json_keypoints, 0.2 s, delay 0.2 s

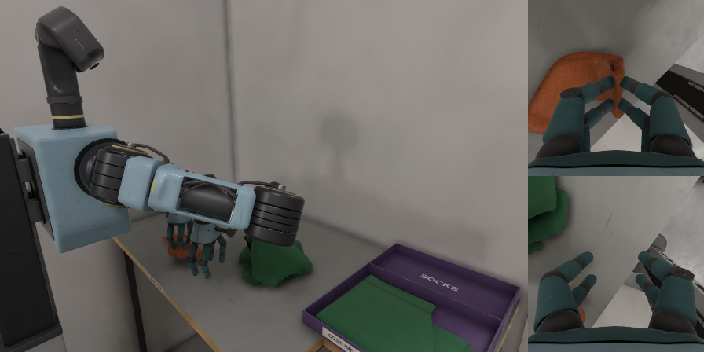R 289 -140 116, 0 1 -100, -91 -42 0, 59, tips 19 -38 131, 19 37 131, -19 37 131, -19 -37 131. L 323 84 77, -13 -9 -99, -81 -56 16, 3, tips 19 11 129, 19 -8 129, -19 -9 129, -19 10 130. Base. Camera -105 -785 574, 66 70 -27, 72 -69 -3
{"right": {"points": [288.5, -140.3, 235.6, 324.4, -123.1, 115.8, 253.0, -156.1, 115.5], "thumb": [18.8, -37.5, 131.0], "index": [18.6, 37.3, 131.2], "middle": [-18.6, 37.4, 131.0], "ring": [-18.6, -37.4, 131.1]}, "left": {"points": [338.4, 94.6, 195.5, 313.6, 77.7, 78.8, 332.4, 90.8, 75.2], "thumb": [18.6, 11.5, 129.2], "index": [18.6, -7.9, 128.8], "middle": [-18.6, -9.3, 129.2], "ring": [-18.6, 9.8, 129.6]}, "base": [0.0, 0.0, 0.000]}

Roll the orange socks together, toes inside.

{"right": {"points": [288.2, -140.1, 235.6, 324.4, -123.0, 115.7, 252.4, -156.2, 115.5], "thumb": [18.8, -37.4, 131.1], "index": [18.6, 37.7, 131.2], "middle": [-18.6, 37.5, 131.1], "ring": [-18.6, -37.1, 131.1]}, "left": {"points": [365.1, 112.3, 177.9, 315.8, 79.8, 73.0, 331.1, 89.6, 64.6], "thumb": [18.3, 0.5, 124.3], "index": [18.6, 8.3, 120.1], "middle": [-18.6, 7.7, 120.5], "ring": [-18.6, -8.4, 120.4]}}
